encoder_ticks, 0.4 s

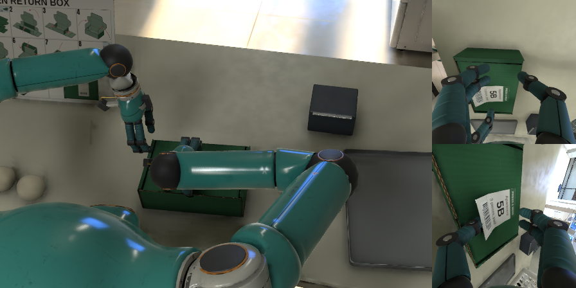R joints 79 39 -80 120 25 -88 95, 478 -29 119, 67 7 -74, 73 9 68, 58, tips 0 -41 145, 12 34 147, -12 34 146. L joints 88 47 -73 87 89 -77 -116, 522 97 133, 1 -14 -99, 99 10 -1, 47, tips 0 32 145, 12 -32 147, -12 -31 146. Torso joints 461. Base. Camera -245 -333 1061, 63 21 -75, 25 -97 -6
2945,2487,1133,3415,2336,1044,3128,58,0,-41,145,12,34,147,-12,34,146,3047,2581,1221,3043,3056,1166,730,47,0,32,145,12,-32,147,-12,-31,146,461,0,0,2048

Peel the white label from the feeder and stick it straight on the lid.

2957,2489,1161,3387,2415,1061,3093,54,0,-37,145,12,34,147,-12,34,146,3047,2582,1221,3044,3056,1167,730,47,0,33,146,12,-31,147,-12,-32,146,461,0,0,2048
